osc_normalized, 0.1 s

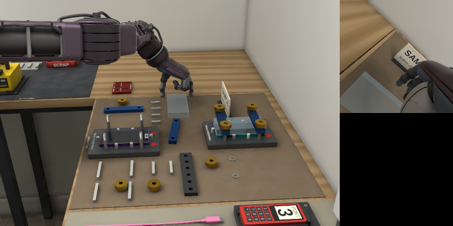R 629 -49 46, 0 1 -100, 92 -39 -1, 45, tips 13 0 104, 13 79 105, 5 36 62, -8 33 55, -18 33 50. Base. Camera 191 -968 537, 36 80 -48, 91 -42 -2

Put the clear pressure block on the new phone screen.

[0.000, 0.000, -0.029, -0.011, 0.002, -0.004, -0.12, 0.000, 0.000, 0.000, 0.000, 0.000, 0.000, 0.000, 0.000, 0.000, 0.000, 0.000, 0.000, 0.000, 0.000, 0.000, 0.000, 0.000, 0.000]
